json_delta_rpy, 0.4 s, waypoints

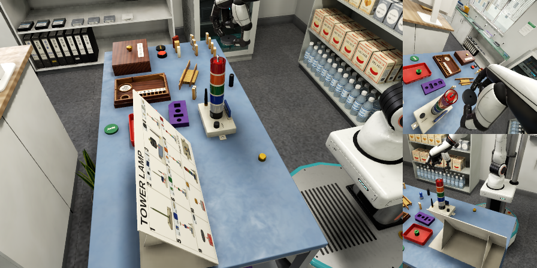R 533 -295 312, 1 -2 -100, 40 -92 2, 28, tips 22 33 156, 23 100 158, 9 63 91, -14 61 81, -31 59 73. Base. Camera 806 457 710, -16 -68 -71, -97 25 -2

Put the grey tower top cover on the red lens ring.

{"arm": {"position": {"x": 0.7, "y": -2.0, "z": -19.7}, "rotation": {"roll": -0.6, "pitch": -0.1, "yaw": 0.0}, "grip": 0.18, "thumb": {"thumb_x": 0.1, "thumb_y": 2.1, "thumb_z": -0.6}, "index": {"index_x": 0.0, "index_y": -2.3, "index_z": -0.7}, "middle": {"middle_x": 0.0, "middle_y": -0.1, "middle_z": -0.8}, "ring": {"ring_x": -0.1, "ring_y": 0.2, "ring_z": -0.1}, "little": {"little_x": 0.6, "little_y": -0.1, "little_z": 0.1}}, "base": {"forward": 0.0, "left": -0.1, "turn_left": 0.0}}
